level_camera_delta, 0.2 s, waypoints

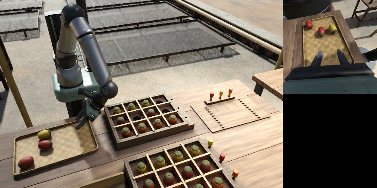R -298 714 757, -69 71 -15, -21 0 98, 49. Base. Camera 802, -1 59 81, 100 1 0

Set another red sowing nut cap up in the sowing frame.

R455503471500502500500 B500500500
